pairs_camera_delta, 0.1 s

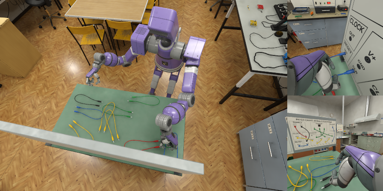R -381 -78 1056, 19 92 35, -83 34 -44, 10, tips 18 30 107, 18 65 108, 6 43 74, -10 41 66. L 135 325 823, -35 78 53, -94 -30 -18, 11, tips 17 -29 106, 17 -65 108, 6 -44 74, -10 -40 66. Base. Camera 1018, -4 -49 -87

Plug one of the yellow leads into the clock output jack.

R: position x=-18 y=+12 z=+6 rotation rx=+1.6 ry=+5.3 rz=+7.3 grip=-1 thumb thumb_x=+0 thumb_y=+0 thumb_z=+0 index index_x=+0 index_y=+0 index_z=+0 middle middle_x=+0 middle_y=+0 middle_z=+0 ring ring_x=+0 ring_y=+0 ring_z=+0 | L: position x=+7 y=-24 z=-6 rotation rx=+0.9 ry=+0.3 rz=+2.1 grip=-1 thumb thumb_x=+0 thumb_y=+0 thumb_z=+0 index index_x=+0 index_y=+0 index_z=+0 middle middle_x=+0 middle_y=+1 middle_z=+0 ring ring_x=+0 ring_y=+0 ring_z=+0 | base forward=+0 left=+0 turn_left=+0.0
